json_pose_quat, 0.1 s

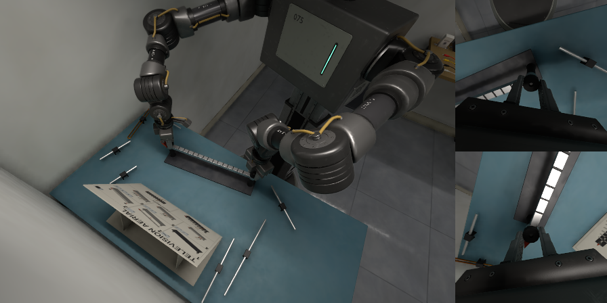R 547 -221 107, 0 0 -100, 46 89 0, 30. L 363 106 106, 0 0 -100, 11 99 0, 30. Base. Camera 745 313 861, -40 -39 -83, -77 63 8
{"right": {"position": [0.547, -0.221, 0.107], "rotation": [0.002, 0.238, 0.971, 0.000], "gripper": 0.030}, "left": {"position": [0.363, 0.106, 0.106], "rotation": [0.001, 0.056, 0.998, 0.001], "gripper": 0.030}, "base": [0.000, 0.000, 0.000]}

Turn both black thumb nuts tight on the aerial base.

{"right": {"position": [0.547, -0.221, 0.106], "gripper": 0.045}, "left": {"gripper": 0.040}}
